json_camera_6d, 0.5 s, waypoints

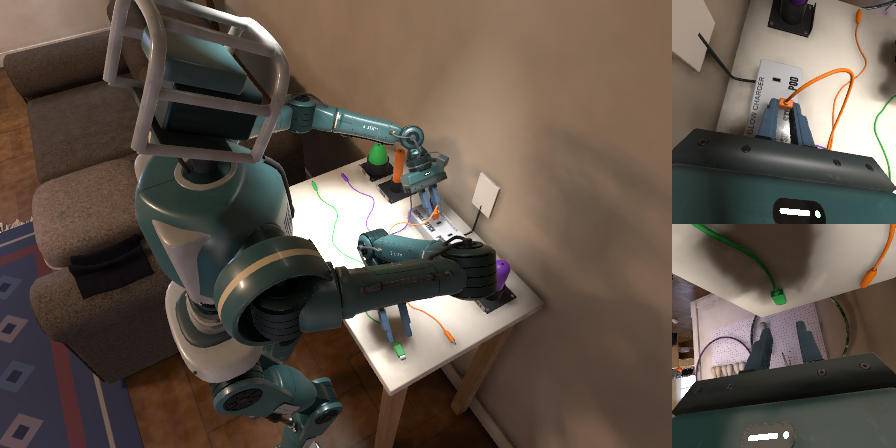R 140 246 1015, 26 97 1, 95 -25 19, 34. L 265 -35 1225, 33 92 20, -88 38 -29, 17. Base. Camera 995, -2 -66 -75
{"right": {"position": [0.140, 0.246, 1.015], "rotation": [-0.187, 0.044, 0.981, 0.948, -0.254, 0.192], "gripper": 0.034}, "left": {"position": [0.265, -0.035, 1.225], "rotation": [0.341, 0.080, -0.937, -0.880, 0.379, -0.288], "gripper": 0.017}, "base": [0.000, 0.000, 0.000]}

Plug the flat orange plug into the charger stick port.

{"right": {"position": [0.140, 0.245, 1.015], "rotation": [-0.187, 0.044, 0.981, 0.948, -0.254, 0.192], "gripper": 0.034}, "left": {"position": [0.279, -0.030, 1.244], "rotation": [0.342, 0.081, -0.936, -0.879, 0.381, -0.288], "gripper": 0.000}, "base": [0.000, 0.000, 0.000]}
